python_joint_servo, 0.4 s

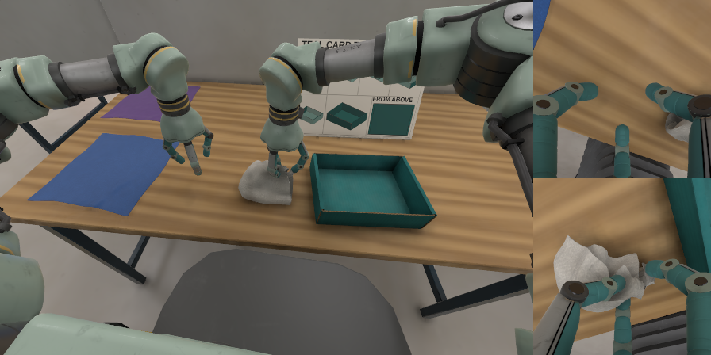R joints 113 4 -114 88 -90 84 12, 483 36 881, 0 0 -100, -78 -63 0, 22, tips 0 -4 144, 33 19 147, -13 9 148. L joints 102 50 -95 109 -118 111 -7, 470 258 889, 0 0 -100, 87 -49 0, 60, tips 0 38 147, 33 -19 147, -33 -19 147. Torso joints 245. Base. Head 9 49. Camera 103 13 1278, 65 10 -75, 15 -99 0
right.servo_j([1.964, 0.073, -1.982, 1.537, -1.565, 1.463, 0.205])
right.gripper.move(0.022)
right.move_thumb(0.000, -0.004, 0.144)
right.move_index(0.033, 0.019, 0.147)
right.move_middle(-0.013, 0.009, 0.148)
left.servo_j([1.772, 0.875, -1.664, 1.897, -2.061, 1.931, -0.116])
left.gripper.move(0.060)
left.move_thumb(0.000, 0.038, 0.147)
left.move_index(0.033, -0.019, 0.147)
left.move_middle(-0.033, -0.019, 0.147)
torso.move(0.245)
base.move(0.000, 0.000, 0.000)
head.move(0.149, 0.849)

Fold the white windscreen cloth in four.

right.servo_j([1.889, 0.033, -2.011, 1.443, -1.578, 1.442, 0.167])
right.gripper.move(0.008)
right.move_thumb(0.000, 0.000, 0.142)
right.move_middle(-0.003, 0.002, 0.143)
left.gripper.move(0.059)
head.move(0.152, 0.850)
